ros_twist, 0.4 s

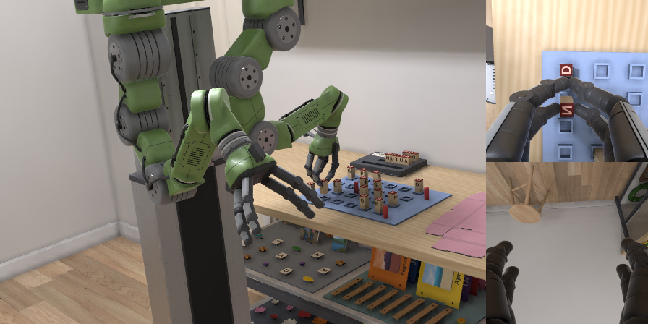R 566 -239 1083, 71 0 -71, 0 100 0, 126, tips 18 -74 147, 18 74 147, -18 74 147, -18 -74 147. L -1 404 873, -30 -1 -95, -3 100 0, 0, tips 18 8 147, 18 -4 147, -18 -15 147, -18 15 147. Base. Camera 1406 -957 1518, -76 58 -28, 63 77 -10

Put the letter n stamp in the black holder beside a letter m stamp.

right_twist: {linear: {x: 0.000, y: -0.001, z: 0.000}, angular: {x: 0.00, y: 0.00, z: 0.00}}
right_gripper: {position: 0.126}
right_thumb: {thumb_x: 0.000, thumb_y: 0.000, thumb_z: 0.000}
right_index: {index_x: 0.000, index_y: 0.000, index_z: 0.000}
right_middle: {middle_x: 0.000, middle_y: 0.000, middle_z: 0.000}
right_ring: {ring_x: 0.000, ring_y: 0.000, ring_z: 0.000}
left_twist: {linear: {x: -0.023, y: 0.109, z: 0.093}, angular: {x: 0.00, y: -0.02, z: 0.02}}
left_gripper: {position: 0.000}
left_thumb: {thumb_x: 0.000, thumb_y: 0.000, thumb_z: 0.000}
left_index: {index_x: 0.000, index_y: -0.003, index_z: 0.000}
left_middle: {middle_x: 0.000, middle_y: 0.000, middle_z: 0.000}
left_ring: {ring_x: 0.000, ring_y: 0.000, ring_z: 0.000}
cmd_vel: {linear: {x: 0.000, y: 0.000}, angular: {z: 0.000}}
